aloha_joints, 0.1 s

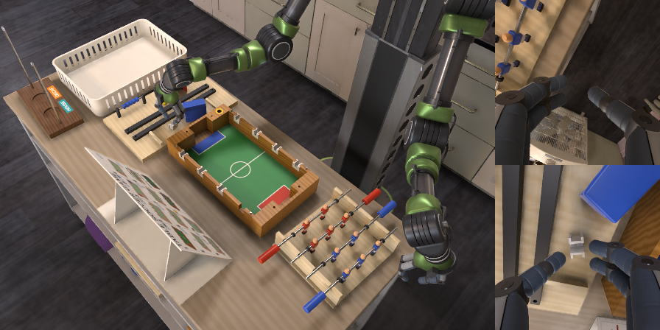R joints 18 23 71 -31 -71 -124, 608 -438 937, 0 3 -100, -35 94 3, 27, tips 0 -23 145, 12 22 146, -12 21 147. L joints 28 28 78 -36 -103 -104, 537 523 1021, -1 -10 -100, -41 91 -9, 23, tips 0 21 145, 12 -20 147, -12 -20 147. Torso joints 763. Base. Camera 1171 553 2056, -43 -45 -78, -73 68 1
[0.493, 0.489, 1.364, -0.628, -1.796, -1.819, 0.19, 0.000, 0.021, 0.145, 0.012, -0.020, 0.147, -0.012, -0.020, 0.147, 0.306, 0.402, 1.245, -0.539, -1.236, -2.158, 0.21, 0.000, -0.023, 0.145, 0.012, 0.022, 0.146, -0.012, 0.021, 0.147, 0.763, 0.000, 0.000, 0.000]

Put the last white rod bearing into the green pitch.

[0.493, 0.490, 1.363, -0.628, -1.795, -1.819, 0.19, 0.000, 0.021, 0.146, 0.012, -0.020, 0.147, -0.012, -0.020, 0.147, 0.303, 0.407, 1.219, -0.549, -1.226, -2.148, 0.21, 0.000, -0.022, 0.145, 0.012, 0.021, 0.146, -0.012, 0.022, 0.147, 0.763, 0.000, 0.000, 0.000]
